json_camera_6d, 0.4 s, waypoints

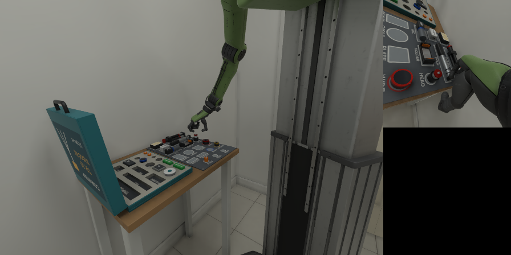R 38 30 1046, 2 93 37, -99 6 -10, 27, tips 17 18 107, 16 76 108, 6 44 74, -9 40 65. Base. Camera 1159, -6 -96 -27
{"arm": {"position": [0.038, 0.030, 1.046], "rotation": [0.110, 0.365, -0.925, -0.994, 0.059, -0.095], "gripper": 0.027, "thumb": [0.017, 0.018, 0.107], "index": [0.016, 0.076, 0.108], "middle": [0.006, 0.044, 0.074], "ring": [-0.009, 0.040, 0.065]}, "base": [0.000, 0.000, 0.000]}

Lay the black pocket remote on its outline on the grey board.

{"arm": {"position": [0.037, 0.029, 1.046], "rotation": [0.111, 0.363, -0.925, -0.994, 0.061, -0.096], "gripper": 0.027, "thumb": [0.016, 0.018, 0.107], "index": [0.016, 0.076, 0.108], "middle": [0.006, 0.043, 0.074], "ring": [-0.010, 0.040, 0.065]}, "base": [0.000, 0.000, 0.215]}
